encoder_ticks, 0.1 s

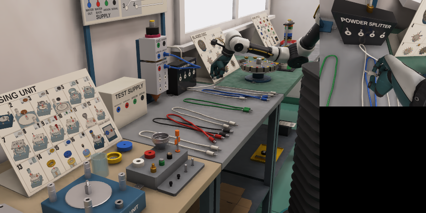R joints 9 41 105 27 -89 75, 456 -440 77, 8 36 -93, 47 -84 -28, 1, tips 17 35 106, 19 58 108, 7 45 63, -10 42 56, -22 42 51. Torso joints 335. Base. Camera 659 1238 548, 5 -94 -34, -100 -4 -4
2146,2514,3247,2352,1031,2903,1,17,35,106,19,58,108,7,45,63,-10,42,56,-22,42,51,335,0,0,2048

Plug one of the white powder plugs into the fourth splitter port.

2175,2489,3201,2278,996,3061,0,21,57,92,23,37,93,7,45,63,-10,42,56,-22,42,51,335,0,0,2048
